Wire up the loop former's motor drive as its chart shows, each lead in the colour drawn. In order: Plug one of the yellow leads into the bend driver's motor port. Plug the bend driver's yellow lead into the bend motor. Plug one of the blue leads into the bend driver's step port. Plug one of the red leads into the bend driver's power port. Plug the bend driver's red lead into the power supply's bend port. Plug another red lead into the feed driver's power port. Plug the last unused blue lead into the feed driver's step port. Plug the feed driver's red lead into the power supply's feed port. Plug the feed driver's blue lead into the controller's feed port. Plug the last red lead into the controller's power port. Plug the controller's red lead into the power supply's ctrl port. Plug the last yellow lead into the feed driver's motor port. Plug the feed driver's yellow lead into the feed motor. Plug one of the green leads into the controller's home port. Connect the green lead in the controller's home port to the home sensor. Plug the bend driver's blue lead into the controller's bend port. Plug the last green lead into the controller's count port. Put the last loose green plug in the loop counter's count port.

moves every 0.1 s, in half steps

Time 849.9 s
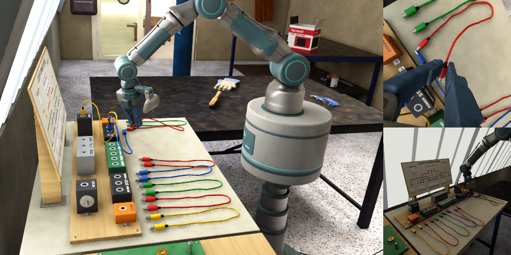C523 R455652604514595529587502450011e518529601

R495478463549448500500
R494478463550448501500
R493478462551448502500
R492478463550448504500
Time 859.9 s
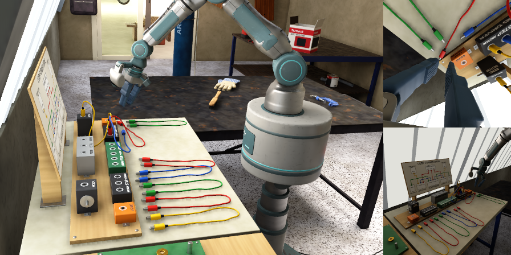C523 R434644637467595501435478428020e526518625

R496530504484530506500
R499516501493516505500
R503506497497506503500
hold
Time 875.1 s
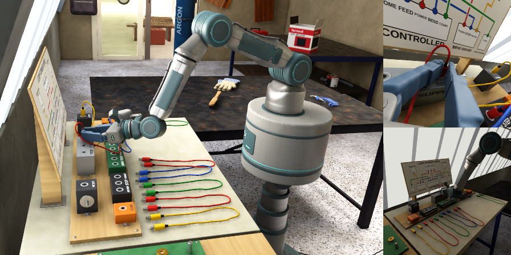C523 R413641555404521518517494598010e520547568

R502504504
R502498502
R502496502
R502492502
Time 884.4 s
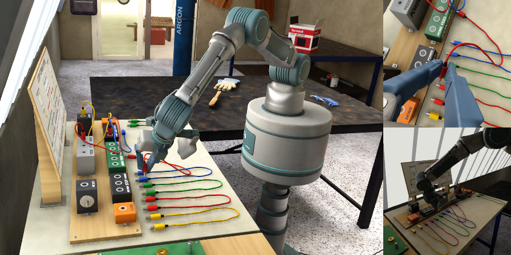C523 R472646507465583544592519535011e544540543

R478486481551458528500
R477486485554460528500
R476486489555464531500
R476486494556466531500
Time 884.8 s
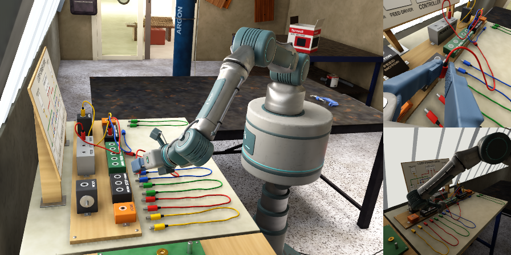C523 R467643503436551558573516567011e550553533

R475488501554470530500
R473490507550474530500
R467496516539480525500
R463500524530486517500
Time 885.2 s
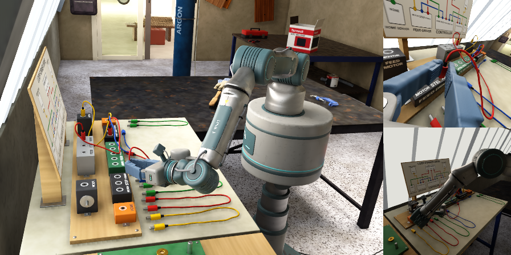C523 R460641504420518557558503581011e550566528

R457504531519492509500
R458506531509496505500
R471504525504498502500
R485500515
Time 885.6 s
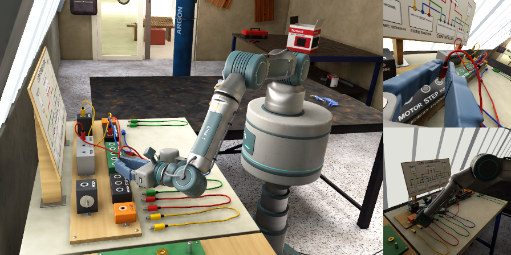C523 R452643509417511555556499583011e545571530

hold
hold
R502498504
hold
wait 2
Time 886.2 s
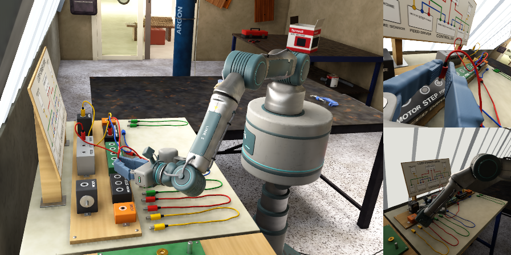C523 R451643510417511555556499583011e545571531

R501504502499500503500
R499512503
R499514505
R497508506
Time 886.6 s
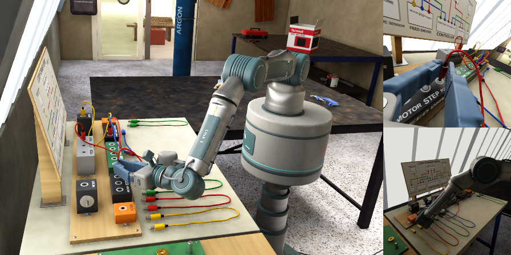C523 R451646510417510556556500583011e544574531

R497504506
R499502505
R500504504
R502506503
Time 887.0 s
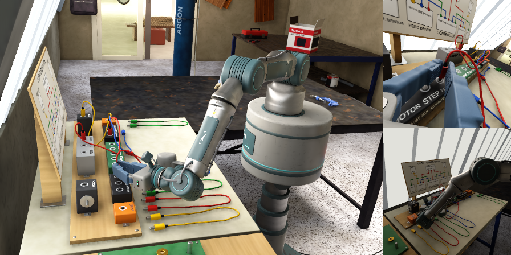C523 R450647511417510555556500583011e544575531

R501506502
hold
hold
R501500502
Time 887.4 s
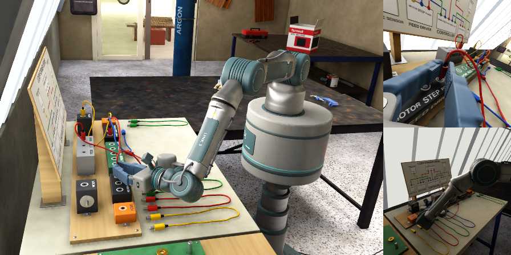C523 R450648511417510555556500583011e544576531

hold
R501506502
R501512502
R501514502
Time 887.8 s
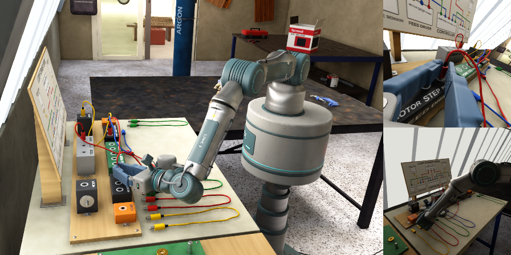C523 R450649511417509556556501583011e544577531

R501516502
R501518502
R501518502
hold
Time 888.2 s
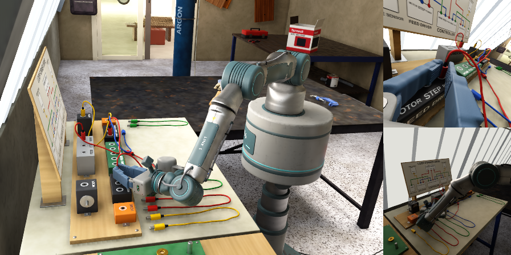C523 R450650510417509556556501583011e544579531

hold
R499506503
R499500503
R499496503
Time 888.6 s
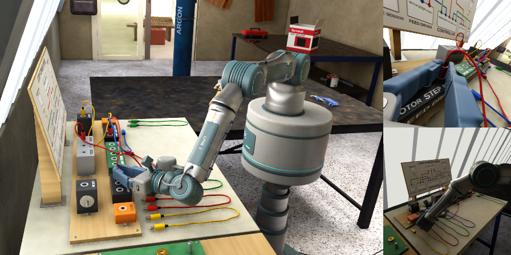C523 R450650510417510556556500583011e544579531

R501494502
hold
hold
R502502504
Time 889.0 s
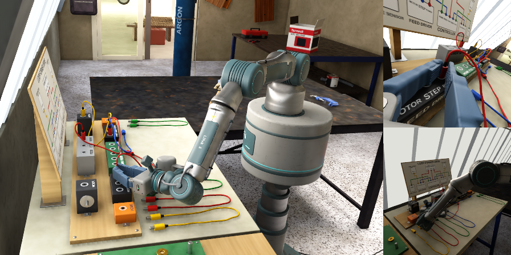C523 R450650510417510555556500583011e544577531

R502508504
R501510502
R501510502500500500510
R499506503499500498506
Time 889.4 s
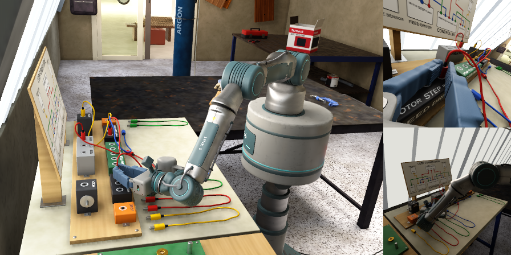C523 R450650510417509556556501583011e544579530

R499502503499498498509
hold
R501494502499500498500
hold
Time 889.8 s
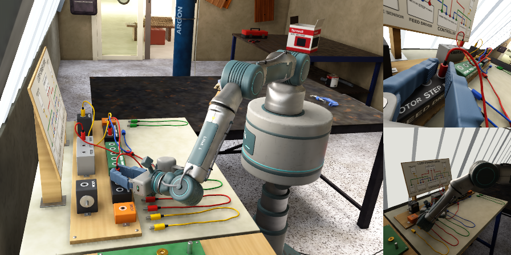C523 R450651511417510555556500583020e544578531

hold
hold
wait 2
R509494499
R519492496
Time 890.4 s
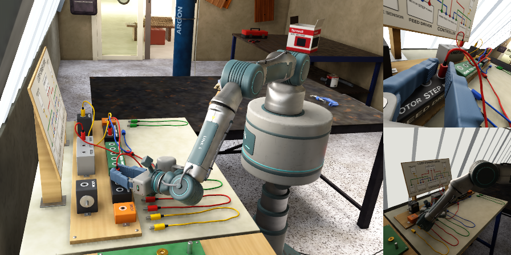C523 R450650510417510555556500583020e544578530

R531484489497502499500
R537476484491504496500
R542466486479512490500
R540458492467518483503
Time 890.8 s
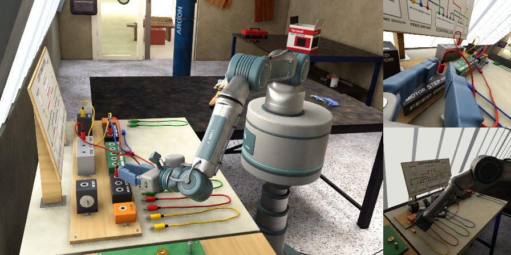C523 R458646507420517557559505581020e548570529

R537452500456524477500
R532452510447530475500
R527454521443534474500
R524458525443536475500
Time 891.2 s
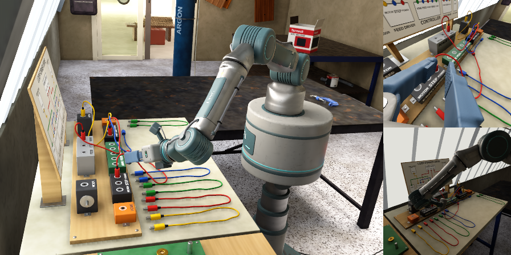C523 R465636508437551559575520563023e549549535

R522462531443540476500
R520468534443542476500
R519472538444542477500
R517476538447544479500
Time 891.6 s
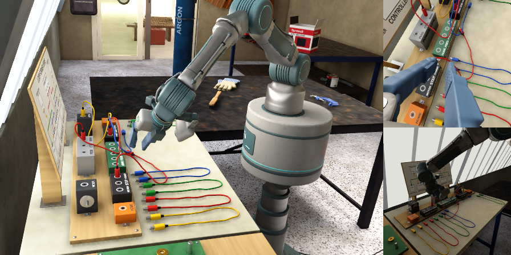C523 R469630515464582545593525528023e546531549

R515482540448548481500
R513488539449550481500
R510494540452552481500
R508500539454554482500
